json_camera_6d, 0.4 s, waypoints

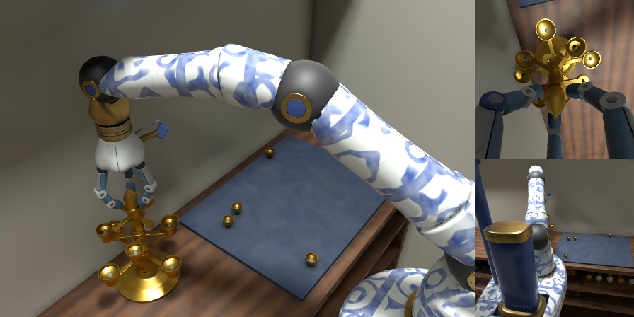R -210 74 848, 2 80 60, 16 59 -79, 34, tips 0 -25 147, 22 12 146, -22 12 147. Base. Camera 802, -3 -80 -60
{"arm": {"position": [-0.210, 0.074, 0.848], "rotation": [0.987, -0.112, 0.114, 0.159, 0.595, -0.788], "gripper": 0.034, "thumb": [0.000, -0.025, 0.147], "index": [0.022, 0.012, 0.146], "middle": [-0.022, 0.012, 0.147]}, "base": [0.000, 0.000, 0.000]}

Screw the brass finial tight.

{"arm": {"position": [-0.209, 0.074, 0.848], "rotation": [0.988, -0.109, 0.111, 0.155, 0.595, -0.789], "gripper": 0.024, "thumb": [0.000, -0.019, 0.147], "index": [0.018, 0.010, 0.146], "middle": [-0.017, 0.009, 0.147]}, "base": [0.000, 0.000, 0.000]}
